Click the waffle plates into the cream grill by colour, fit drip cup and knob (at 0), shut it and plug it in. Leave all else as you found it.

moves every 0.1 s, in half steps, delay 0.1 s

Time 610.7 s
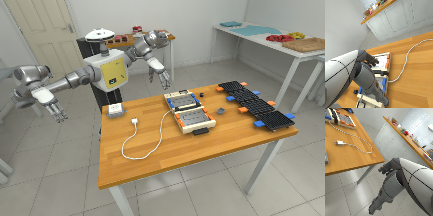C537 R357622412500600500577500436103t509490633i525612635m507613635r489613631e274625457 L487612460500600500423500564104t509510633i525388635m506387635r489387631e493575559

B529570467
B530571467
B530572467
B530572466
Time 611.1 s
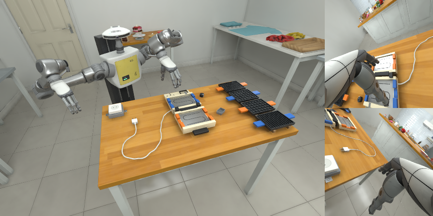C537 R372622430500600500570500428103t509490633i525612635m507613635r489613631e292625481 L506612464500600500430500572104t509510633i525388635m506387635r489387631e519575562

B530573466
B530573467
B530572467
B530571467
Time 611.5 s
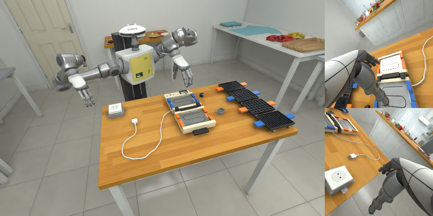C537 R385622444500600500563500422103t509490633i525612635m507613635r489613631e312625504 L521612466500600500437500578104t509510633i525388635m506387635r489387631e546575562

B529571467
B529571467
B529569468
B528568469
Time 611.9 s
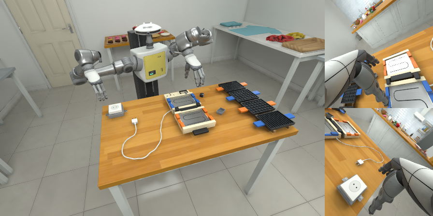C537 R400622458500600500555500417103t509490633i525612635m507613635r489613631e334625525 L538612466500600500445500583104t509510633i525388635m506387635r489387631e573575559

B527566469
B527565470
B526563471
B525561472
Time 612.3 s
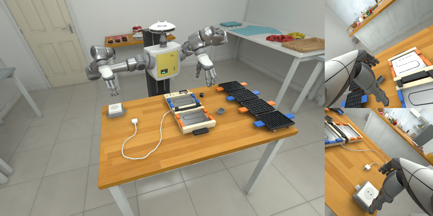C537 R418622470500600500547500412103t509490633i525612635m507613635r489613631e356625542 L556612465500600500453500589104t509510633i525388635m506387635r489387631e597575555

B524558473
B523556474
B522554475
B520551476
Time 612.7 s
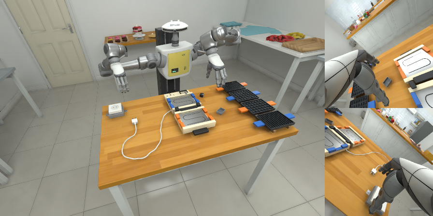C537 R431622478500600500540500408103t509490633i525612635m507613635r489613631e377625555 L568612463500600500460500592104t509510633i525388635m506387635r489387631e618575549

B519548478
B518545479
B517542481
B515539482
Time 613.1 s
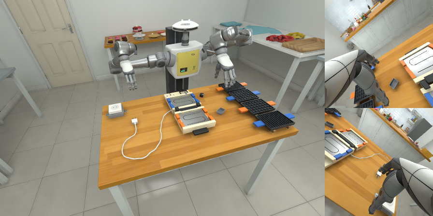C537 R445622485500600500533500406103t509490633i525612635m507613635r489613631e395625565 L581612460500600500467500594104t509510633i525388635m506387635r489387631e635575543

B514535484
B513531485
B511528487
B509524489
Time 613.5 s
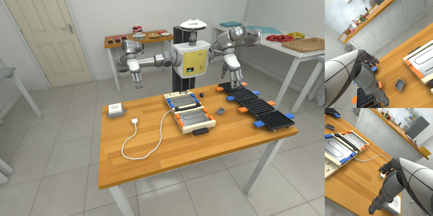C537 R454622489500600500529500404103t509490633i525612635m507613635r489613631e409625572 L588612458500600500471500596104t509510633i525388635m506387635r489387631e647575537

B508521491
B507517492
B505513494
B503509496
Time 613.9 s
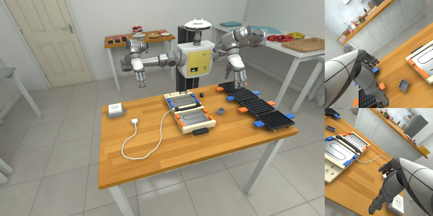C537 R459622491500600500527500404103t509490633i525612635m507613635r489613631e417625575 L593612456500600500473500596104t509510633i525388635m506387635r489387631e655575534

B502505498
hold
hold
hold
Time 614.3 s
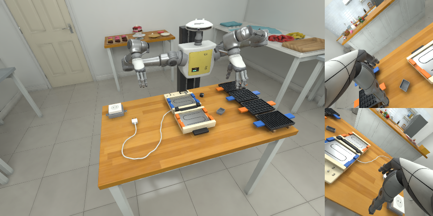C537 R461622491500600500526500403103t509490633i525612635m507613635r489613631e419625576 L594612456500600500474500597104t509510633i525388635m506387635r489387631e657575533

hold
hold
Lm500501500
Li498500500m499513501r500507501
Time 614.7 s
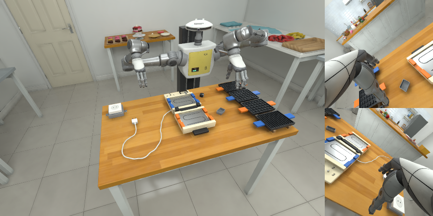C537 R461622491500600500526500403103t509490633i525612635m507613635r489613631e419625576 L594612456500600500474500597104t509510633i525388635m506387635r489387631e657575533

Li495500500m499546486r499535497
Li493500500m499558464r500565471
Li493500500m501549451r500559448
Lm501522462r503533445
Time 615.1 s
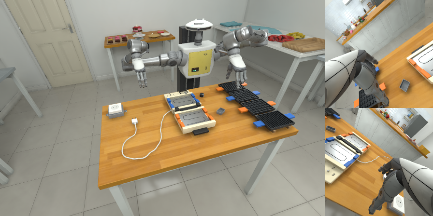C537 R461622491500600500526500403103t509490633i525612635m507613635r489613631e419625576 L594612456500600500474500597080t509510633i519388635m505440612r486439618e657575533

Lm501506483
Lm501502492
Lm500500495r500500497
Lr500500499
